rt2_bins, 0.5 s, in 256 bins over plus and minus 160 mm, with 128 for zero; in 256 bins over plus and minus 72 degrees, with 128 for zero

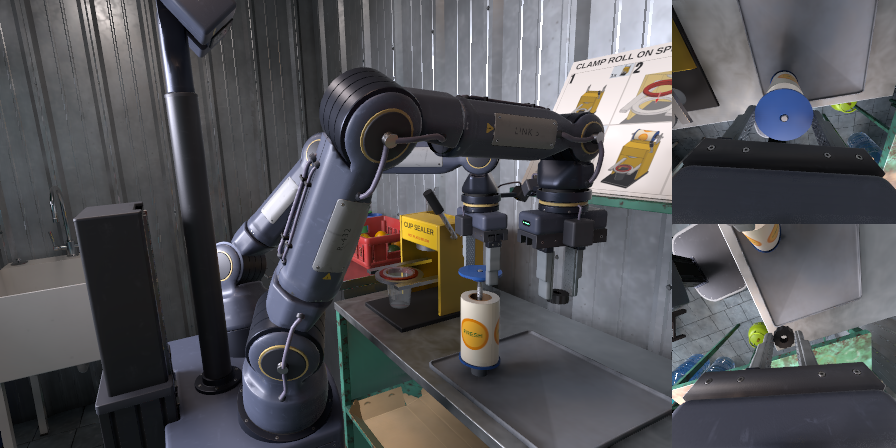R 446 -351 249, 0 0 -100, 96 -27 0, 30. L 464 -171 223, 0 0 -100, -27 -96 0, 78. Base. Camera -87 -753 493, 39 90 -21, 91 -41 -6

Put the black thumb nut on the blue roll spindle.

0 128 128 128 128 128 128 201 128 128 96 128 128 128 8 128 128 128
